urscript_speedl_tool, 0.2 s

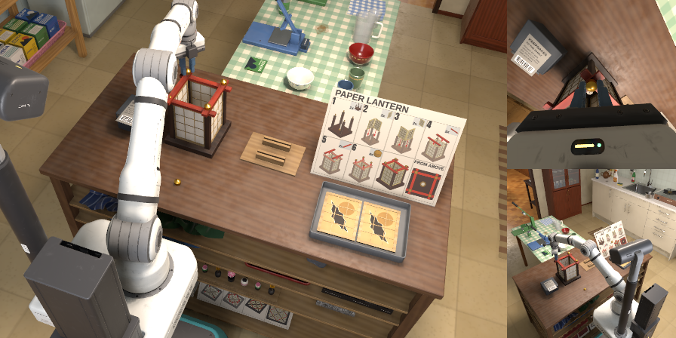R -152 1060 1315, 0 100 0, 83 0 55, 21. Base. Camera 1282, 5 76 64, 100 -6 0

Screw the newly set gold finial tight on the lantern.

speedl(in_tool([0.000, 0.000, 0.000, -0.01, 0.00, -2.21]), a=5)
rq_move(184)
set_base([0.000, 0.000, 0.00])
